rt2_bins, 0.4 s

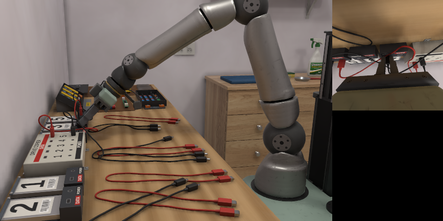R 611 -136 50, 70 2 -71, -3 100 0, 11. Camera 538 867 335, -17 -95 -25, -99 17 0

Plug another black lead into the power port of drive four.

0 127 128 128 128 128 128 200
